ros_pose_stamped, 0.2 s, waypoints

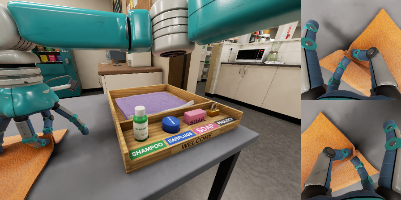R 437 54 37, -1 1 -100, -99 13 1, 2, tips 0 -9 121, 76 0 122, 0 6 119, -76 0 122. L 468 280 36, 0 0 -100, 99 -13 0, 2, tips 0 8 120, 75 0 122, 0 -8 119, -75 0 122. Base. Camera 158 -48 206, 80 -48 -37, -52 -86 0
right_pose: {position: {x: 0.4375, y: 0.0542, z: 0.0366}, orientation: {x: 0.658, y: -0.753, z: -0.008, w: 0.002}}
right_gripper: {position: 0.0019}
right_thumb: {thumb_x: 0.0000, thumb_y: -0.0090, thumb_z: 0.1207}
right_index: {index_x: 0.0757, index_y: 0.0000, index_z: 0.1215}
right_middle: {middle_x: 0.0000, middle_y: 0.0062, middle_z: 0.1188}
right_ring: {ring_x: -0.0757, ring_y: 0.0000, ring_z: 0.1219}
left_pose: {position: {x: 0.4680, y: 0.2800, z: 0.0359}, orientation: {x: 0.752, y: 0.659, z: 0.000, w: 0.000}}
left_gripper: {position: 0.0025}
left_thumb: {thumb_x: 0.0000, thumb_y: 0.0079, thumb_z: 0.1203}
left_index: {index_x: 0.0754, index_y: 0.0000, index_z: 0.1215}
left_middle: {middle_x: 0.0000, middle_y: -0.0079, middle_z: 0.1189}
left_ring: {ring_x: -0.0753, ring_y: 0.0000, ring_z: 0.1218}
base: {forward: 0.0000, left: 0.0000, turn_left: 0.000}

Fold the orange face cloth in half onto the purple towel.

right_pose: {position: {x: 0.4393, y: 0.0514, z: 0.0781}, orientation: {x: 0.662, y: -0.750, z: 0.003, w: -0.006}}
right_gripper: {position: 0.0000}
right_thumb: {thumb_x: 0.0000, thumb_y: 0.0166, thumb_z: 0.0986}
right_index: {index_x: 0.0763, index_y: 0.0000, index_z: 0.1215}
right_middle: {middle_x: 0.0000, middle_y: -0.0257, middle_z: 0.0867}
right_ring: {ring_x: -0.0755, ring_y: 0.0000, ring_z: 0.1221}
left_pose: {position: {x: 0.4704, y: 0.2781, z: 0.0774}, orientation: {x: 0.749, y: 0.662, z: 0.012, w: 0.010}}
left_gripper: {position: 0.0000}
left_thumb: {thumb_x: 0.0000, thumb_y: -0.0178, thumb_z: 0.0984}
left_index: {index_x: 0.0759, index_y: 0.0000, index_z: 0.1214}
left_middle: {middle_x: 0.0000, middle_y: 0.0252, middle_z: 0.0867}
left_ring: {ring_x: -0.0755, ring_y: 0.0000, ring_z: 0.1214}
